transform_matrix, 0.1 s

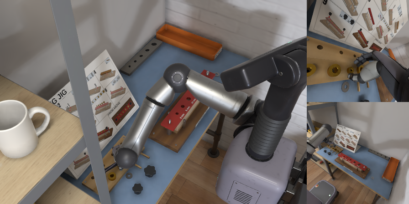R 483 17 48, 0 0 -100, 71 -70 0, 31, tips 13 17 105, 20 61 106, 5 61 105, -8 34 55. Base. Camera 65 543 1113, 31 -59 -74, -88 -47 0
matrix: 0.701 0.713 -0.001 0.483 0.713 -0.701 0.002 0.017 0.001 -0.002 -1.000 0.048; gripper: 0.031; thumb: 0.013 0.017 0.105; index: 0.020 0.061 0.106; middle: 0.005 0.061 0.105; ring: -0.008 0.034 0.055
base: 0.000 0.000 0.000

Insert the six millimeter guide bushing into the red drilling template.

matrix: 0.700 0.714 -0.001 0.483 0.714 -0.700 0.002 0.016 0.001 -0.002 -1.000 0.044; gripper: 0.027; thumb: 0.013 0.021 0.105; index: 0.020 0.059 0.106; middle: 0.005 0.060 0.105; ring: -0.008 0.034 0.056
